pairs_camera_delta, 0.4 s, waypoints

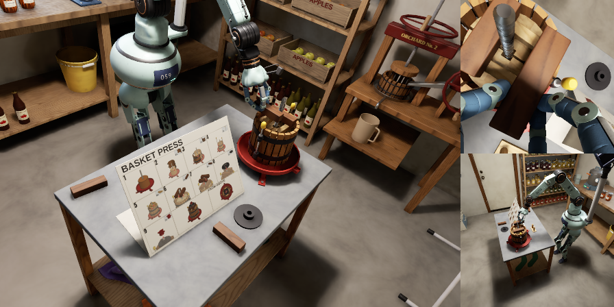R 111 -169 1151, 24 87 43, -60 49 -63, 19, tips 0 -39 147, 5 4 146, -6 4 145. Base. Camera 1634, 15 -74 -66

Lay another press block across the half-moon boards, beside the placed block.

position x=+23 y=+23 z=+15 rotation rx=-0.5 ry=+1.8 rz=+1.5 grip=-3 thumb thumb_x=+0 thumb_y=+17 thumb_z=-5 index index_x=-16 index_y=-11 index_z=-13 middle middle_x=+16 middle_y=-11 middle_z=-12
